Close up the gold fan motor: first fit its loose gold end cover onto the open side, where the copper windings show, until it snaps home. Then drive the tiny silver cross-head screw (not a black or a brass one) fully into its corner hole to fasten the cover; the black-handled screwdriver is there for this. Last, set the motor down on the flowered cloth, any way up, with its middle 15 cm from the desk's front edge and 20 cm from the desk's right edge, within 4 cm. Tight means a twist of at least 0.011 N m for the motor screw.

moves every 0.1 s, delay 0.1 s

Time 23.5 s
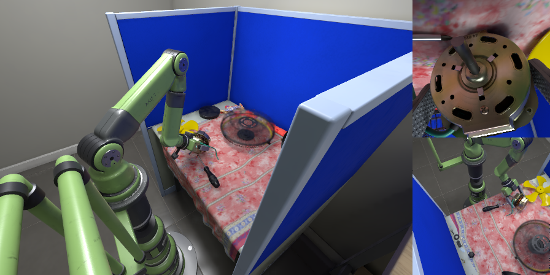C540 R491651413541567562416500555104

R495493493491500507500
R493491490488501509500
R492490489487501509500
R492490489487500508500
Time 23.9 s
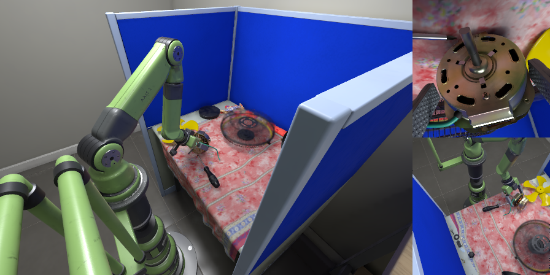C540 R489648410535577553417500556104

R493491489488500508500
R496494492492500505500
hold
hold
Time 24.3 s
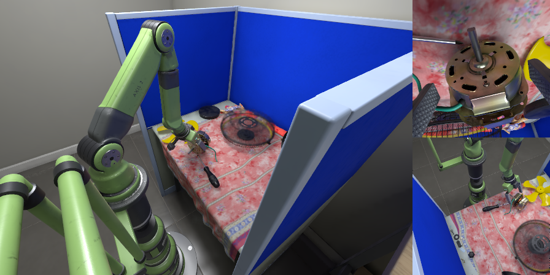C540 R487645407528586542417500556104

hold
R500492498498508503500
R501483496495516507500
R500480496495522511500
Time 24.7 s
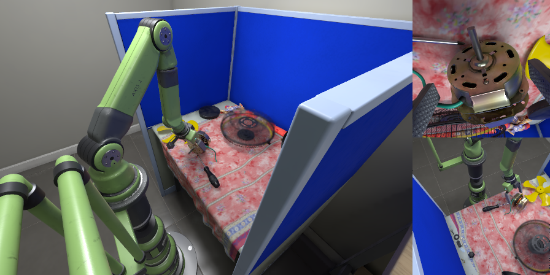C540 R487643406528588538421499561104

R499484496496524513500
R498488496498524514500
R499489497499523515500
R501489498500522516500
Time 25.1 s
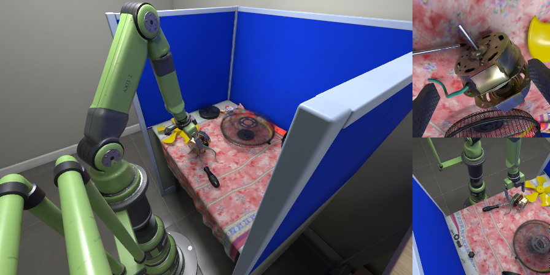C540 R487637405522594526444491583104

R503488500501522516500
R506488501501522516500
R510489502501522516500
R518492504501522518500
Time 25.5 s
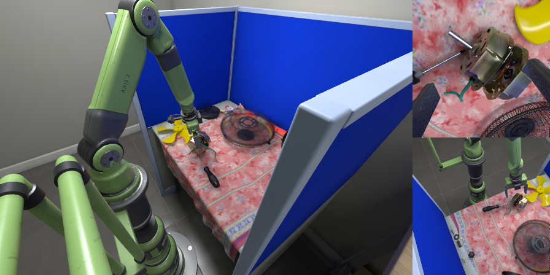C540 R488633405508597522475481595104

R526495507501521519500
R529498509501521521500
R527500508501520522500
R519505506501519523500
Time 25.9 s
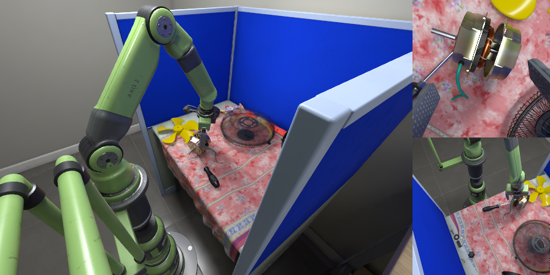C540 R498631407489597523509478597104

R511509503502518524500
R503511502502518524500
R500511501502517525500
R498510501502517525500
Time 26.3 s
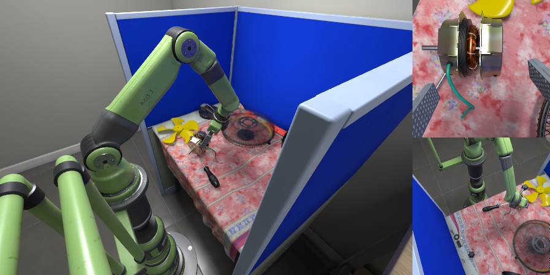C540 R502634409465589530539484591104

R499508501502516523500
R499505501502510515500
R500502500501504506500
hold
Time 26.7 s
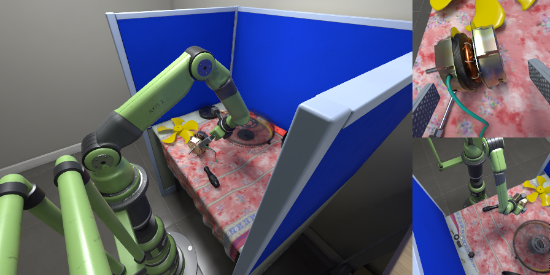C540 R502637409449577540557495582104

R500500500
hold
R498499501500495497500
R496496503501485491500
R494494504501477485500
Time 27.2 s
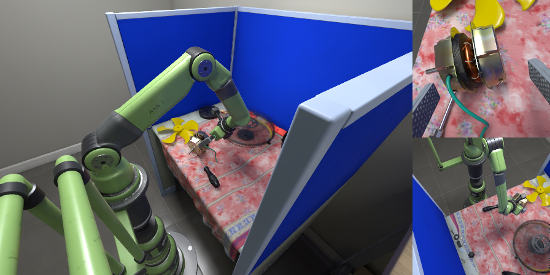C540 R502637409450577539556494583104

R493493505502474483500
R493494504502473483500
R495495505502474483500
R496495505501474483500
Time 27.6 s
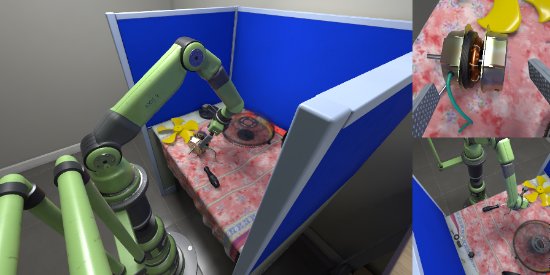C540 R499634411456586526524484596104

R496497505501474483500
R496498506502473483500
R496500507502473483500
R495502507501474484500
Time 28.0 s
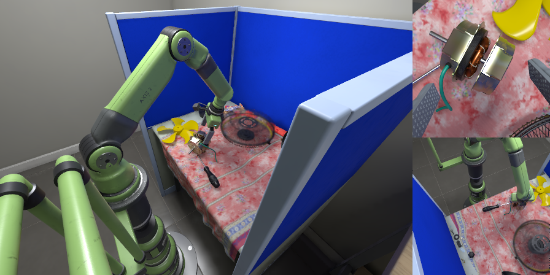C540 R498633413470594514484480597104

R496503507501474483500
R496505507501474483500
R496505508502474484500
R496507509502474484500
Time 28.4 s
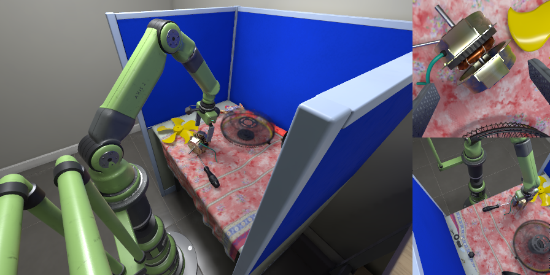C540 R496634416489599509447487584104

R498510508502474484500
R499509506502479487500
R499505503501489493500
hold
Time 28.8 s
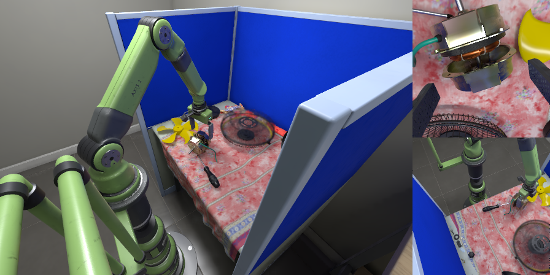C540 R495637419506599511421498561104

R500500500
hold
hold
hold
R502511500498501498500
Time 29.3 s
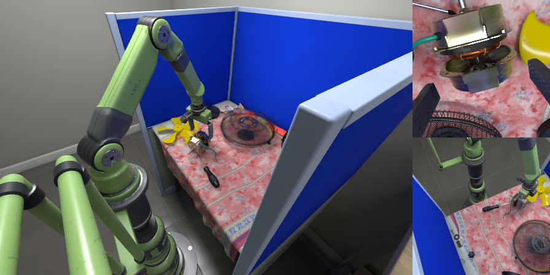C540 R495638419508599511419500558104

R503522501496502496500
R503527501496502496500
R503522502498501497500
R502518501
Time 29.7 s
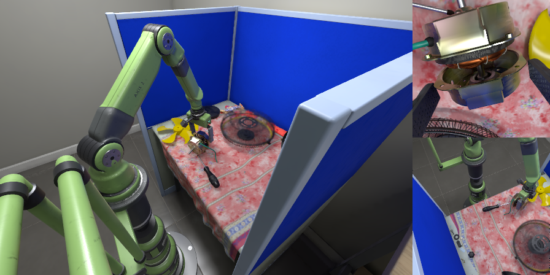C540 R496645419512599507420506560104

R502515501
R501509500
hold
hold
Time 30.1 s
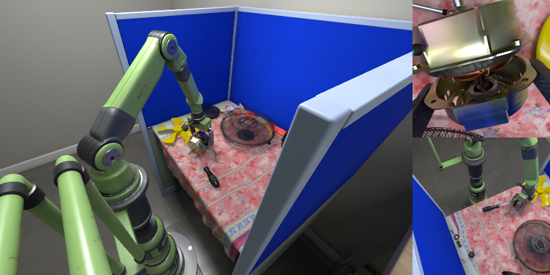C540 R496650420513599507420507560104

R500500500500500500484
hold
hold
hold
hold
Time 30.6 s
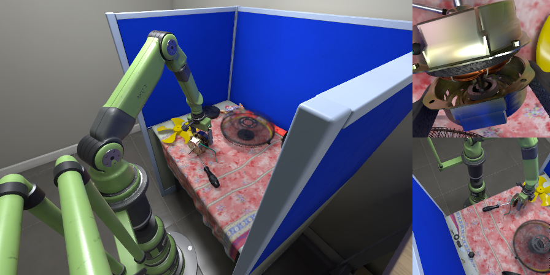C540 R496650420513599507420507560092

hold
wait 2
R500500499500500502500
R499500499500500505500
R498501498501500506500
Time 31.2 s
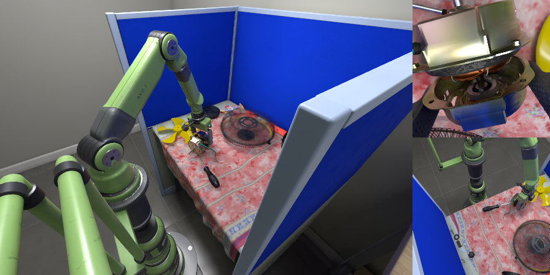C540 R496650419512599507420505560092

R498501498501500504500
R496501496501500502500
R495501494
R495502493
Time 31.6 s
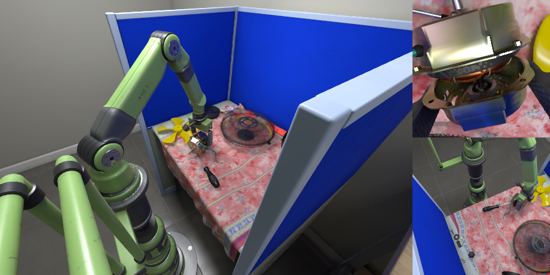C540 R495650418507599508420500560092

R497501495
R497501496
R497501496
hold
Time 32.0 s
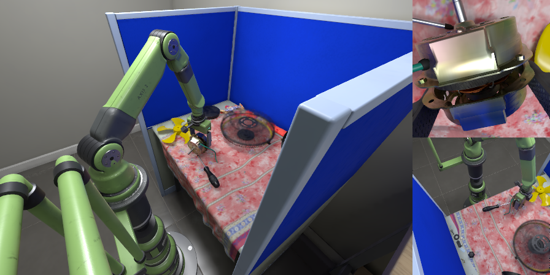C540 R494651417507599508420500560092

hold
hold
R499501498
R498501497
R498501497499500500500
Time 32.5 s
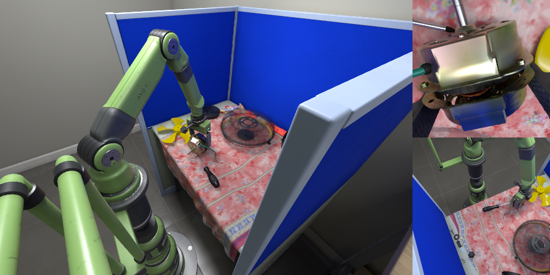C540 R493651416507599508420500560092

R498501498
R499501498
R498501497
R499500498501500501500
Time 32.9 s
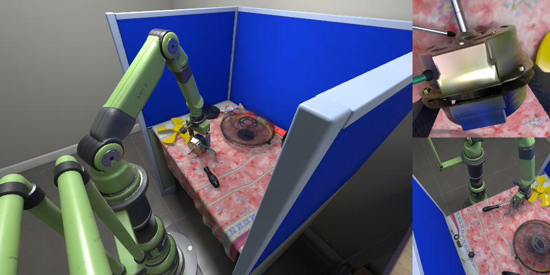C540 R493651415507599508420501560092

R499500498
R499500499
R499500498499500500500
hold
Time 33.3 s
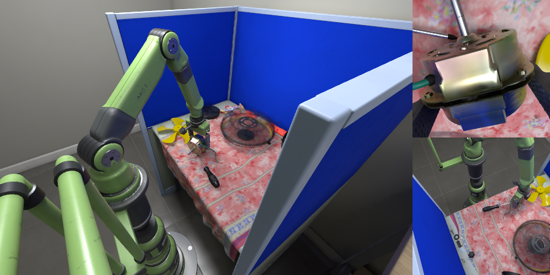C540 R492651414506599509420499560092

hold
R500500500
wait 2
R500500500500500499512
hold
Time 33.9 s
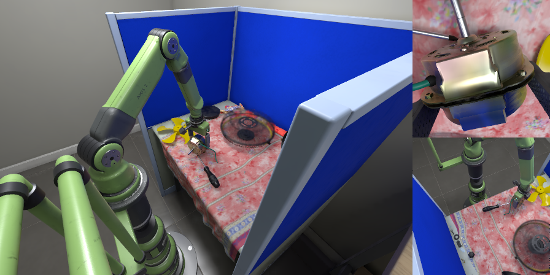C540 R492651414506600508420500560092

hold
hold
hold
hold
R500493499
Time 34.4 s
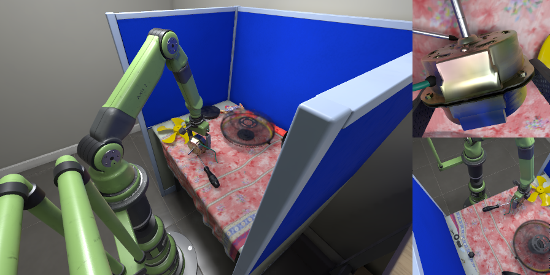C540 R492651414507599508420501560104

R499482498
R498471498
R498467498
R498471497500505504496
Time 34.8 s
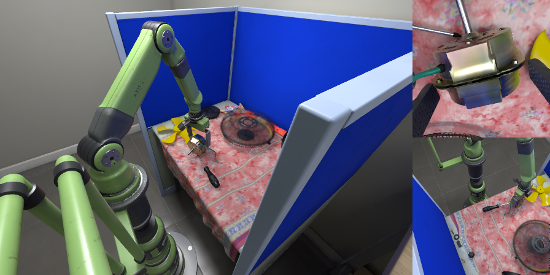C540 R492643414507599508420500560104

R499478494500515510500
R501485493500524515492
R502490492501527517500
R503495491501527517496
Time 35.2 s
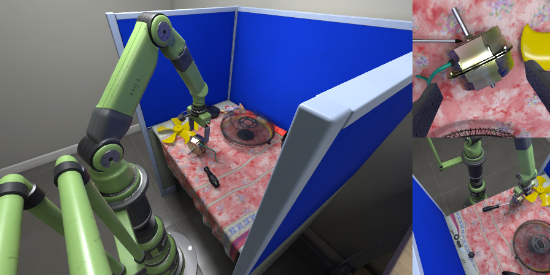C540 R492635411494600508436490576096

R503499491501527517500
R503501492500527517496
R504501493500527517500
R504501493500526517496
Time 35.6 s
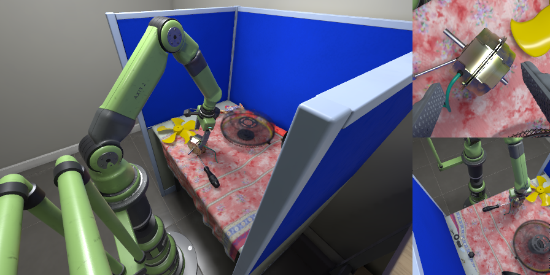C540 R493634408476596514472479593088

R505501493500527517500
R505501493500527517500
R506501493501527516500
R507501493501528516500
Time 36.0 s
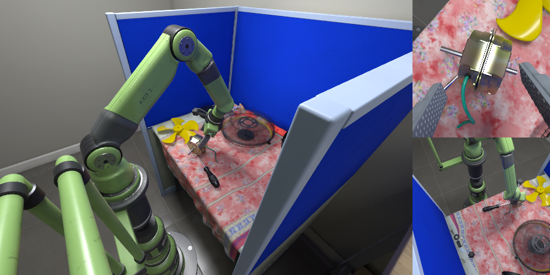C540 R495635405461588526513477596084

R507503492501527516500
R504508496500526516497
R497515504500522514497
R493516509500515510497
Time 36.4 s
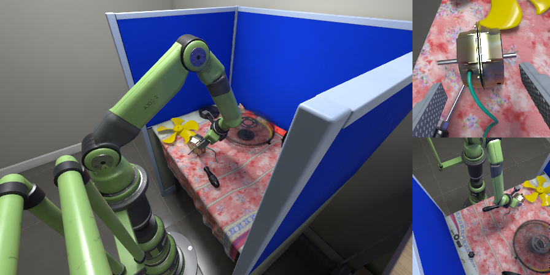C540 R497637403456579542550483585084

R494510506500507505500
hold
R500500500500500500500
hold
hold
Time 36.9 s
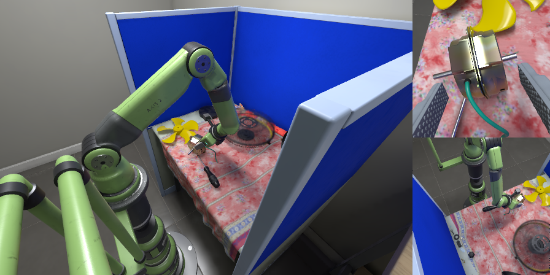C540 R495640405455576547560487579081

hold
R497505503
R494510506
R491513507
R492513507
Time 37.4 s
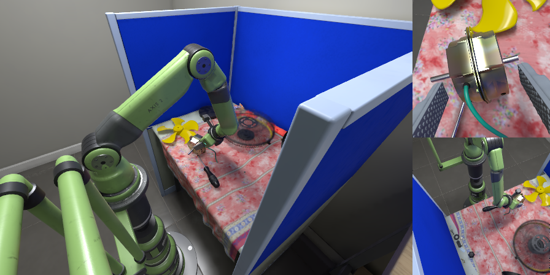C540 R494643407455576547559487579081

R492513507
R493512507
R495507505
R498503502
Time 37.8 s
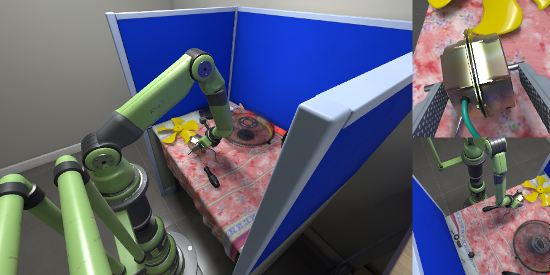C540 R491647410455576547559487579081

hold
R500500500500500500460
R500500500500500500460
R500500500500500500460
R500500500500500500460
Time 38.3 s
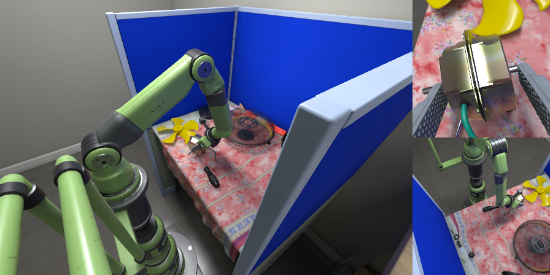C540 R490648410455576547559487579075

R500500500500500500460
R500500500500500500460
R500500500500500500460
R500500500500500500460
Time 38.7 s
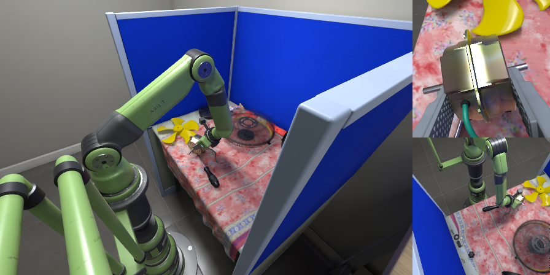C540 R490648410455576547559487579055

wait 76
R501483501
R502469501500501500500
R504465503499507498500
R504476502496514497500
R505485501494519496500
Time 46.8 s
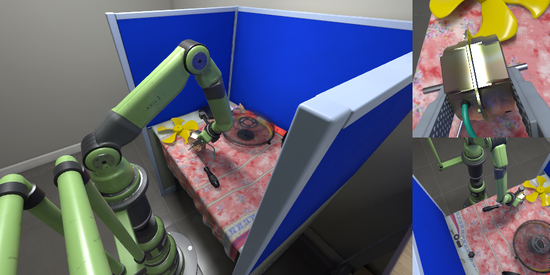C540 R491640410458577547562487578056

R505488500494521495500
R506490500494521494500
R506490500493521494500
R508489499493521493500
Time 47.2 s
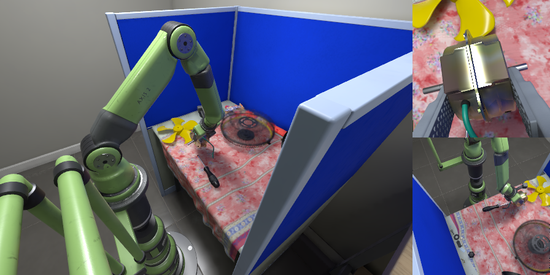C540 R493635410478584549580487559056

R509489499493522493500
R510489498494522493500
R511490498494521493500
R512490498494521493500
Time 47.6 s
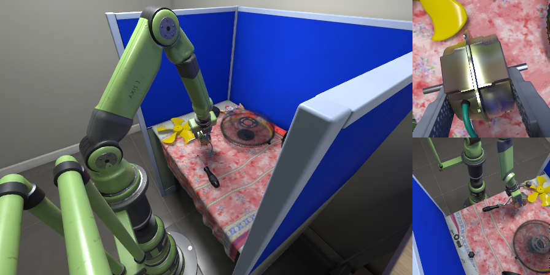C540 R497632410500590543592483535056

R513491498494522492500
R514492498495522492500
R515493496496521492500
R516494497498521492500
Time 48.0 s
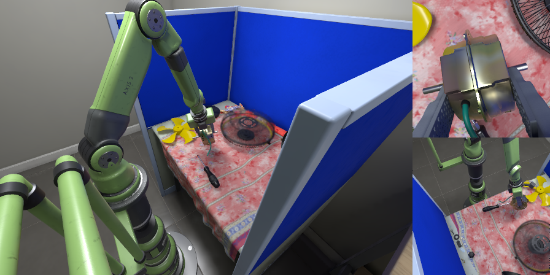C540 R502630409521592532596475508056

R516495497499521491500
R516497498500521490500
R516497497500521489500
R517499497499522489500
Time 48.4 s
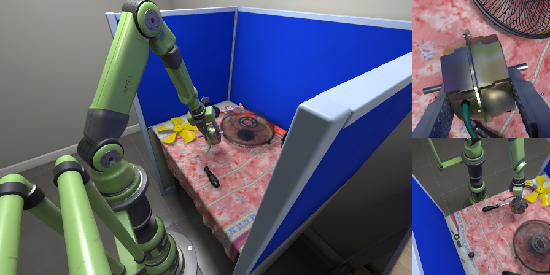C540 R508629408540590520591464482056

R516499497499521489500
R515501496499521489500
R514502496499521489500
R513505496498522489500
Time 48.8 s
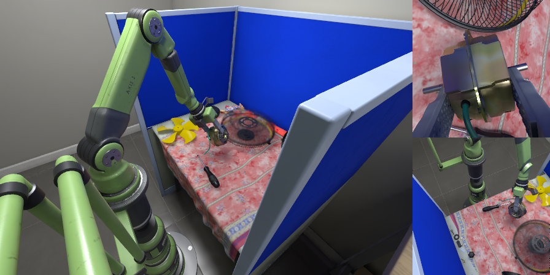C540 R514629407556583505576451458056

R511506497498521489500
R508507497498520488500
R507507497498520488500
R505508497498521488500
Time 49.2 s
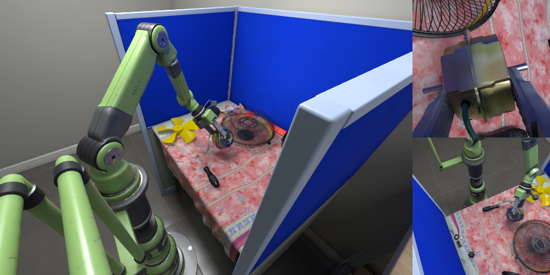C540 R519633405566574484552440439056

R504508497499521488500
R503509497499521488500
R503509497500520488500
R504516499500515491500
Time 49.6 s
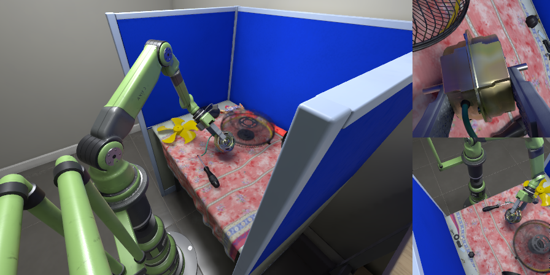C540 R521637404569563464524433429056

R505523502500509494500
R504518502499504497500
R502508501
hold
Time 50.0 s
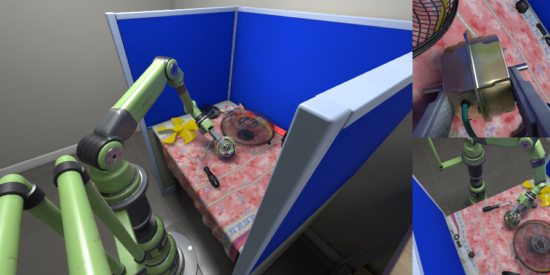C540 R522645404567557453506432427056

hold
hold
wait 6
R500500501
R500503501
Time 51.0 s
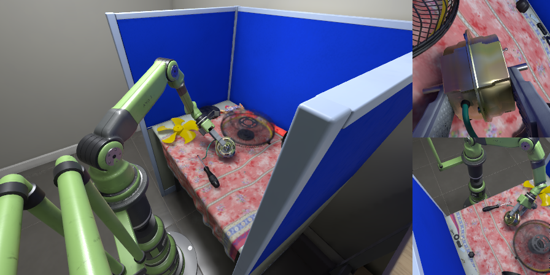C540 R523645404567557453506432427056

R500505500
R500504500
R500502500
R499501500
